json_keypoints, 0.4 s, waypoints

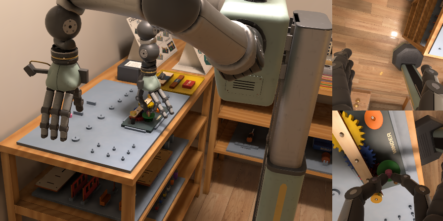R 394 -229 77, -3 2 -100, -92 38 3, 3, tips 0 -8 142, 23 97 133, 0 13 144, -23 99 132. L 445 394 325, 0 0 -100, 0 -100 0, 126, tips 0 76 145, 23 -74 147, 0 -74 147, -23 -74 147. Base. Camera 48 1259 806, 16 -89 -43, -98 -21 6
{"right": {"points": [397.1, -231.3, 196.7, 404.7, -233.2, 76.4, 383.2, -224.3, 77.2], "thumb": [0.0, -8.0, 142.0], "index": [23.0, 97.0, 133.5], "middle": [0.0, 12.9, 144.2], "ring": [-23.0, 99.5, 132.0]}, "left": {"points": [445.2, 393.8, 445.4, 445.2, 320.7, 325.4, 445.2, 466.8, 325.3], "thumb": [0.0, 75.7, 144.9], "index": [23.0, -74.0, 146.6], "middle": [0.0, -74.0, 146.6], "ring": [-23.0, -74.0, 146.6]}, "base": [0.0, 0.0, 0.000]}

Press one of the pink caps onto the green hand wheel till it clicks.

{"right": {"points": [396.2, -233.2, 196.9, 403.8, -236.0, 76.5, 380.9, -226.4, 77.4], "thumb": [0.0, -9.0, 142.0], "index": [23.0, 97.3, 133.1], "middle": [0.0, 12.8, 144.3], "ring": [-23.0, 99.3, 132.3]}, "left": {"points": [448.1, 392.4, 445.5, 447.8, 319.5, 325.4, 447.8, 465.6, 325.5]}}
